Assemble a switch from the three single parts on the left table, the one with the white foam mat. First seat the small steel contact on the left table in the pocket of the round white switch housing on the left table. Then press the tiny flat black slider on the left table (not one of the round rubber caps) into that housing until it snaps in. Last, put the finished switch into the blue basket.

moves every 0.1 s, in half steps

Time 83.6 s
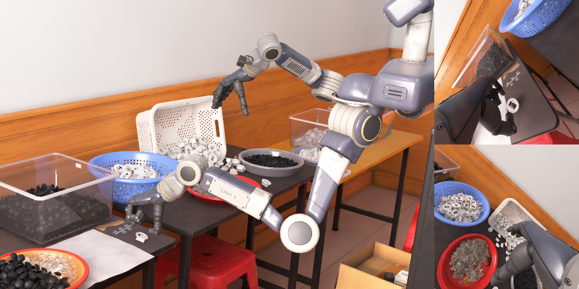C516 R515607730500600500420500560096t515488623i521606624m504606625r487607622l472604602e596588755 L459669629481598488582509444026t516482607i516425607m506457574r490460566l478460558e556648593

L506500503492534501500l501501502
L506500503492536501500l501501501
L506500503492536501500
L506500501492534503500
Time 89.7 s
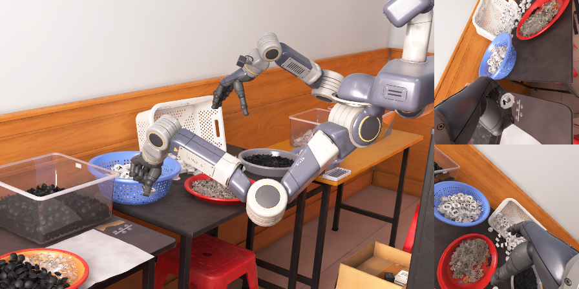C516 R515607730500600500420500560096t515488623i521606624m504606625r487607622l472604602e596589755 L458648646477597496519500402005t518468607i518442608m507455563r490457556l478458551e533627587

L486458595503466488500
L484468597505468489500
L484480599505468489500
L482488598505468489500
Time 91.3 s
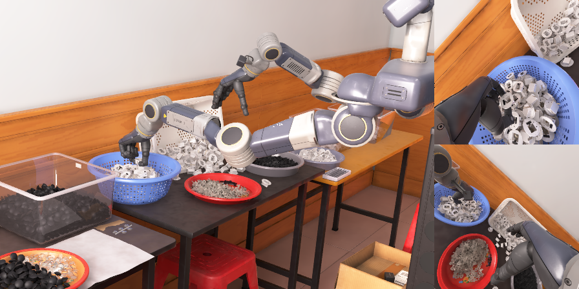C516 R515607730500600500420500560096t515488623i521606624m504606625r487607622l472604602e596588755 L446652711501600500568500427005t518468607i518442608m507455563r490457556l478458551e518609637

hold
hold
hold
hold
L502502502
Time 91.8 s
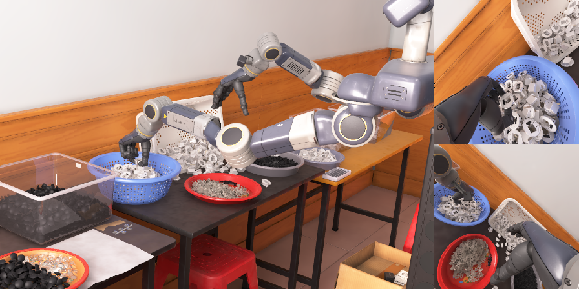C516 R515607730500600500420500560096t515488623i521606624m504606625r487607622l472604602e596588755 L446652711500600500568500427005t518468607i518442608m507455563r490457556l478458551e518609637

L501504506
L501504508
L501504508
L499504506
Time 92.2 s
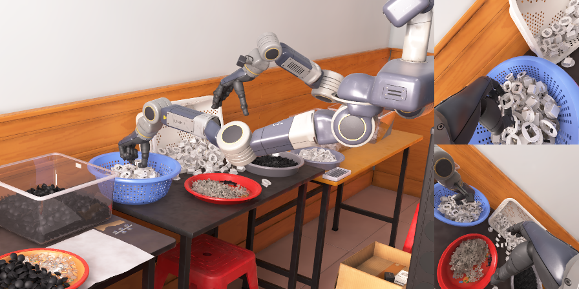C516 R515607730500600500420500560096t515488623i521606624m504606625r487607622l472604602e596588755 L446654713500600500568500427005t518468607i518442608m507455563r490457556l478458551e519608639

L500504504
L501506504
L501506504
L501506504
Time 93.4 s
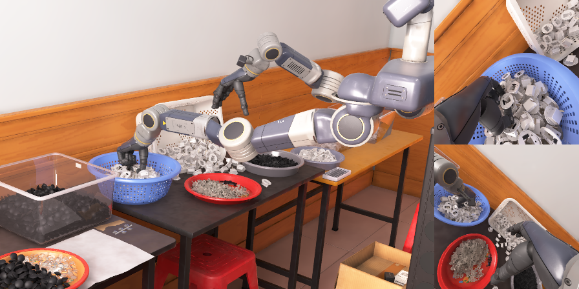C516 R515607730500600500420500560096t515488623i521606624m504606625r487607622l472604602e596588755 L444660715500600500568500427005t517468607i518442608m507455563r490457556l478458551e520607644

hold
hold
hold
hold
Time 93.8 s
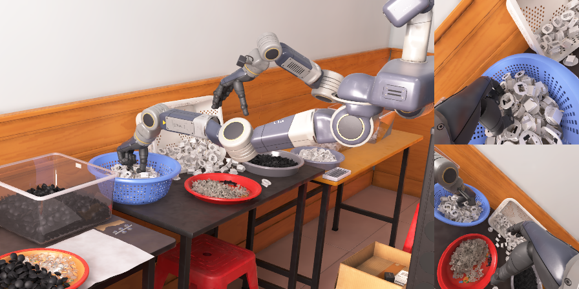C516 R515607730500600500420500560096t515488623i521606624m504606625r487607622l472604602e596588755 L444659715500600500568500427005t517468607i518442608m507455563r490457556l478458551e520607644

hold
Lt500498498i501506497
Lt500499499i500503499
Lt500501500i500499500
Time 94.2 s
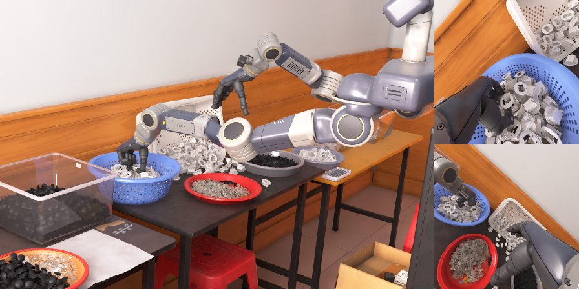C516 R515607730500600500420500560096t515488623i521606624m504606625r487607622l472604602e596588755 L444659715500600500568500427005t517468607i518441609m507455563r490457556l478458551e520607644

Lt500502500i500498500
Lt500503500i500498499
Lt500504501i500497499
Lt499509500i499490499m500501504r500501502l500501501
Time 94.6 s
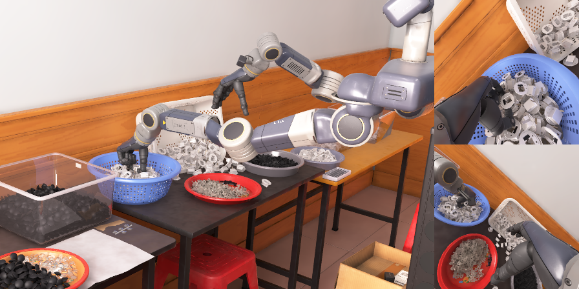C516 R515607730500600500420500560096t515488623i521606624m504606625r487607622l472604602e596588755 L444659715500600500568500427011t517472607i518437608m507455563r490457556l478458551e520607644

Lt497509499i498486500m500501506r500502506l500502505
Lt499508499m500500506r500501504l500502504
Lm500500506r500503504l500500504
Lm500501505r500502504l501501504
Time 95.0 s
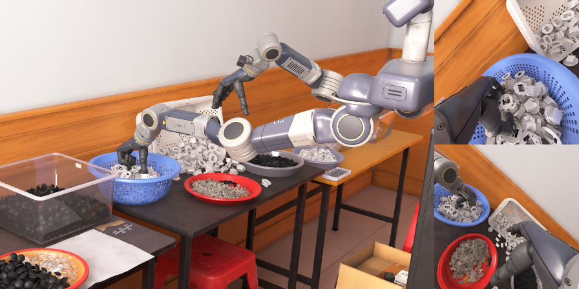C516 R515607730500600500420500560096t515488623i521606624m504606625r487607622l472604602e596588755 L444659715500600500568500427026t516482607i516425608m507456571r490460561l478460556e520607644

Lm500501504l501501504
hold
Lr500500502
Ll500500501
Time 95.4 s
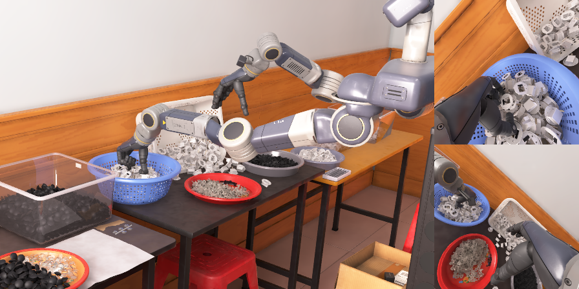C516 R515607730500600500420500560096t515488623i521606624m504606625r487607622l472604602e596588755 L444659715500600500568500427026t516482607i516425608m507456574r490461565l479461559e520607644

L504488499r500499501
L504474499r500499501
L504460497
L507450493500498500500
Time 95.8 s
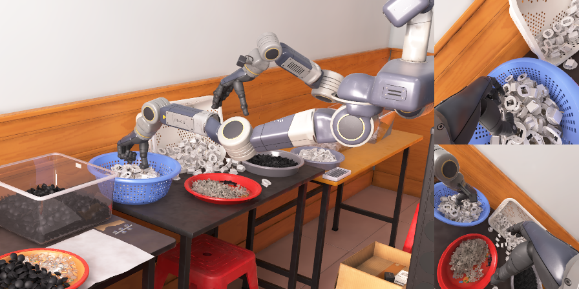C516 R515607730500600500420500560096t515488623i521606624m504606625r487607622l472604602e596588755 L445653715500600500568500427026t516482607i516425608m507456574r490460566l479461560e519606643

L510438485
L513428477
L516428468
L521434460
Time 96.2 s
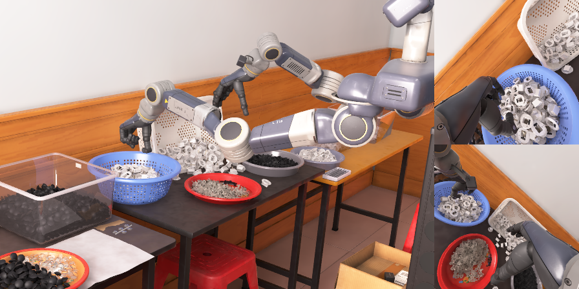C516 R515607730500600500420500560096t515488623i521606624m504606625r487607622l472604602e596588755 L447638709500600500569500428026t516482607i516425608m507456574r490460566l479461560e517605636

L521440460
L516446468e492486471
L511462479
L507484491
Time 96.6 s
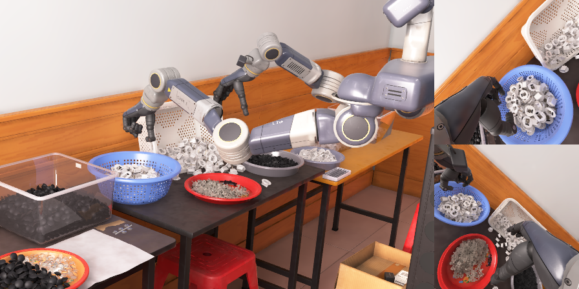C516 R515607730500600500420500560096t515488623i521606624m504606625r487607622l472604602e596588755 L450629703500600500569500428026t516482607i516425608m507456574r490460566l479461560e515604628

hold
hold
hold
hold
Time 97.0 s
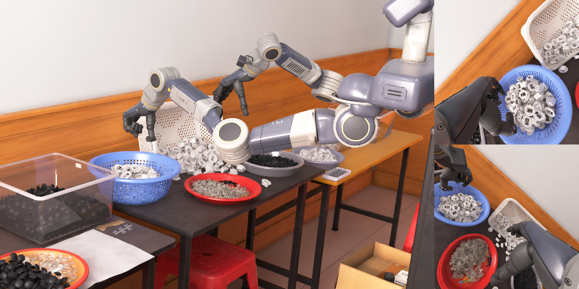C516 R515607730500600500420500560096t515488623i521606624m504606625r487607622l472604602e596588755 L450629703500600500569500427026t516482607i516425608m507456574r490460566l479461560e515604628

hold
L502498500
hold
hold
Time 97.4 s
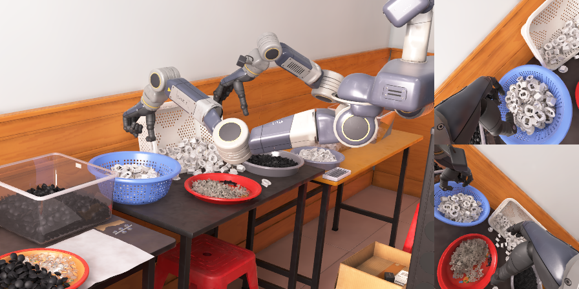C516 R515607730500600500420500560096t515488623i521606624m504606625r487607622l472604602e596588755 L450629703500600500569500427026t516482607i516425608m507456574r490460566l479461560e515604628

done
